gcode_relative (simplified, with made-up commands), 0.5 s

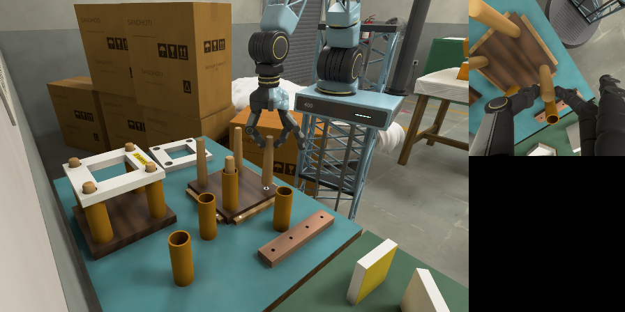R 501 -39 1090, -4 5 -100, -58 81 7, 21, tips 0 -23 174, 30 105 172, 0 21 177, -30 94 176. Base. Camera 1185 343 1453, -70 -53 -47, -60 80 0

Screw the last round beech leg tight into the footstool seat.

G91 G1 X1.1 Y1.5 Z-2.6 A-0.4 B-0.6 C0.0 S5.8
